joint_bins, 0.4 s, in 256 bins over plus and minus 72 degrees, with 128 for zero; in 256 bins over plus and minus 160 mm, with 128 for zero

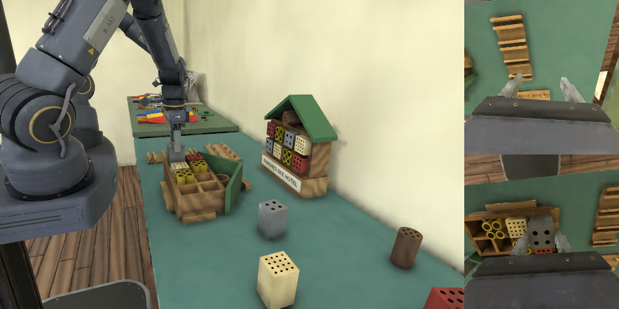R joints -41 48 1 103 -23 45 60, 359 67 919, 0 0 -100, -1 100 0, 50. L joints 37 25 18 100 -33 53 -12, 425 393 938, 0 -1 -100, 18 98 -1, 80. Torso joints 541. Base. Camera 223 -758 1201, 36 87 -35, 93 -36 4

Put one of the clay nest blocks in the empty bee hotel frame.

128 130 127 128 127 125 128 97 128 128 128 128 128 128 128 186 128 128 128 128
